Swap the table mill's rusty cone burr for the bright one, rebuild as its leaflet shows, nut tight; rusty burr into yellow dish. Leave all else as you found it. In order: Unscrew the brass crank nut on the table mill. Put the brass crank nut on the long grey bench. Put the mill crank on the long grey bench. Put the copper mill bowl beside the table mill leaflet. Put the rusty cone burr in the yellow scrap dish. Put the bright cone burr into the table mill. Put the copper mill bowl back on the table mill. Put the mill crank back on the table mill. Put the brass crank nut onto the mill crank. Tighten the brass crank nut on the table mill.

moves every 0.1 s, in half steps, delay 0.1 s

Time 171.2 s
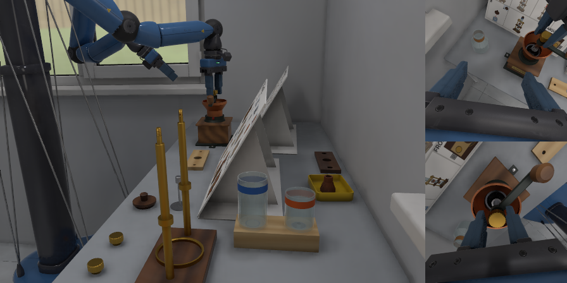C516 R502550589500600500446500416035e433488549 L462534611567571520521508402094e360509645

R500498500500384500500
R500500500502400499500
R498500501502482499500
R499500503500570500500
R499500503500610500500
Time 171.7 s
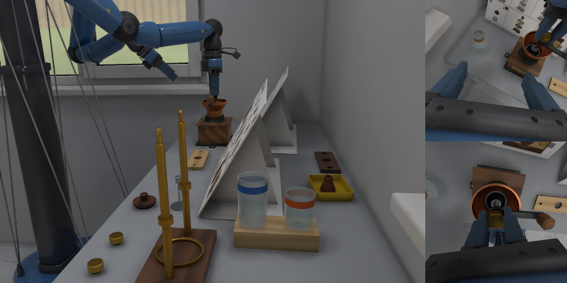C516 R502550589500600500503500400027e433488549 L462534611567571520521508402094e360509645

R499500503500618500500
R499500503500620500500
R499500504500620500500
R499500504500618500500
R499500504500618500500
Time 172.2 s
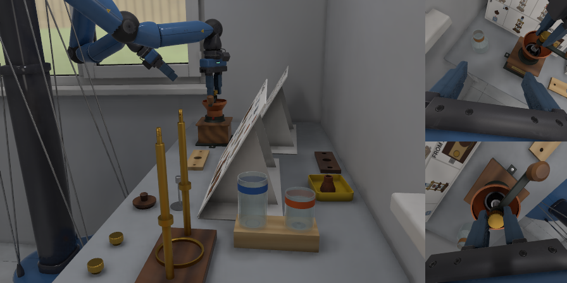C516 R502550588500600500412500453027e433488549 L462534611567571520521508402094e360509645

R499500504500618500500
R500500506500618500500
R502500506500620500500
R502500506500620500500
R502500506500618500500
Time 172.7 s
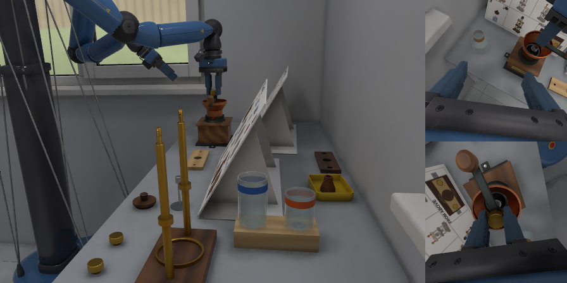C516 R501550588500600499419500559027e433488549 L462534611567571520521508402094e360509645

R504500505500620500500
R504500505502620499500
R504500505501618497500
R504500505499620498500
R503500503500620500500
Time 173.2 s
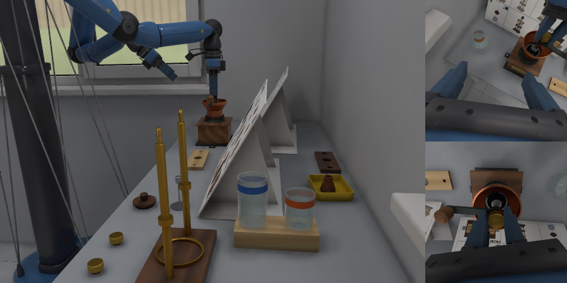C516 R501550589499600500517500598027e433488549 L462534611567571520521508402094e360509645

R503500503500618500500
R503500503500618500500
R503500501500620500500
R503500501500620500500
R503500501500620500500
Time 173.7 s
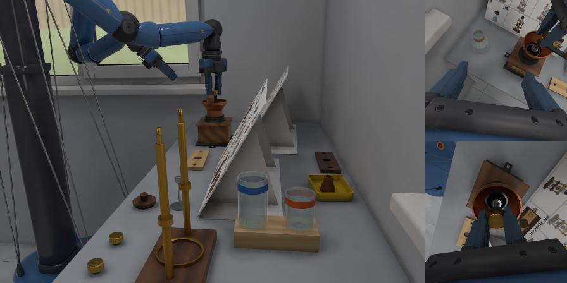C516 R502550589500600501596500527027e433488549 L462534611567571520521508402094e360509645

R503500501500618500510
R502500499500616500508
R500500500500608500500
R500500500500568500500
hold
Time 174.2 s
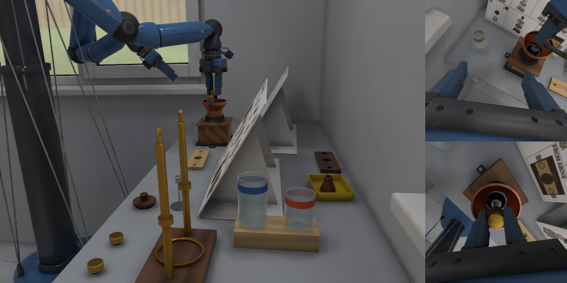C516 R502550589500600500571500430030e432489549 L462534611567571520521508402094e360509645

hold
R500500500500500500500
hold
hold
R500500500500450500500
R500500500500400500500
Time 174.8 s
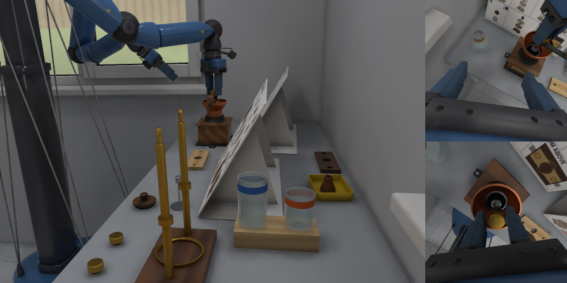C516 R502551589500600500579500438035e433488549 L462534611567571520521508402094e360509645

R500498500500384500500
R498498501500384500500
R498500501500384500500
R500500500500384500500
R500500500500384500500
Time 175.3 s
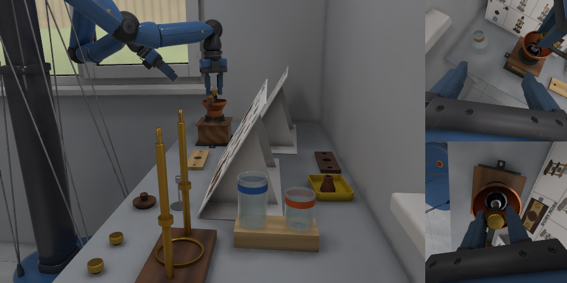C516 R502551589500600500590500543035e433488549 L462534611567571520521508402094e360509645

R500500500500384500500
R500500500500384500500
R500498500500384500500
R499498498500382500500
R499500498500382500500
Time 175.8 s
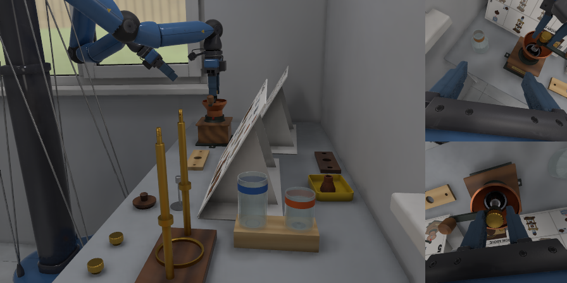C516 R502550589500600500500500600035e433488549 L462534611567571520521508402094e360509645

R500500500500384500500
R498500501500384500500
R498500501500382500500
R500500500500384500500
R500498500500384500500
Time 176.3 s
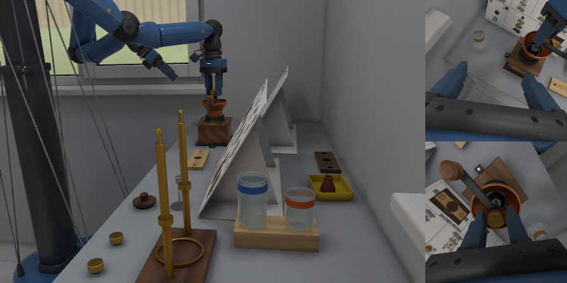C516 R502551589500600500410500543035e433488549 L462534611567571520521508402094e360509645

R500498500500384500500
R500500500500382500500
R500500500500382500500
R500500500500384500500
R500500500500384500500
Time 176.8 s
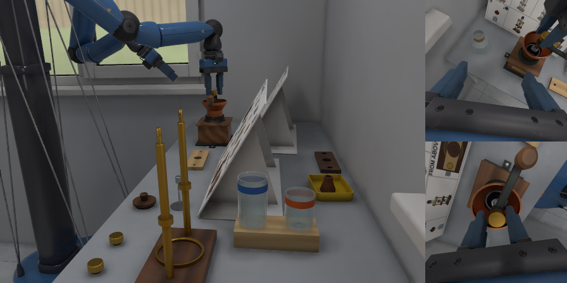C516 R502551589500600499422500438035e433488549 L462534611567571520521508402094e360509645

R500500500500384500500
R500498500500384500465
R500498500500384500500
R500500500502400499500
R500500500502482499500
